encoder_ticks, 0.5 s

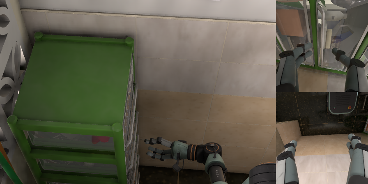R joints 12 120 139 -60 77 132, 314 -327 409, 0 0 -100, 0 100 0, 126, tips 0 -75 146, 12 74 147, -12 74 147. L joints 4 9 62 -77 -74 -68, 436 540 30, 16 97 -17, 3 16 99, 50, tips 0 34 146, 12 -33 147, -12 -33 147. Torso joints 613. Camera -358 495 1476, 58 6 -81, 9 -100 -1
2190,3419,3628,1367,2920,3548,126,0,-75,146,12,74,147,-12,74,147,2096,2147,2750,1171,1210,1274,50,0,34,146,12,-33,147,-12,-33,147,613

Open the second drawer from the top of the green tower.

2190,3418,3628,1367,2921,3548,126,0,-75,146,12,74,147,-12,74,147,2097,2148,2754,1185,1198,1269,50,0,34,146,12,-33,147,-12,-33,147,613
